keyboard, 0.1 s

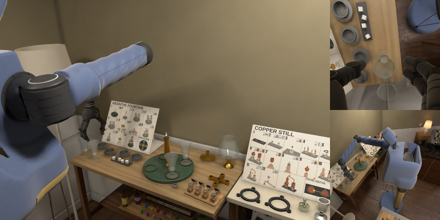R -467 704 1524, 0 100 -2, -72 -1 -69, 84, tips 0 -54 176, 15 52 178, -15 52 178. Base. Camera 891, -2 35 94, 100 6 0

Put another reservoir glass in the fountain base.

> a4 f5 w5
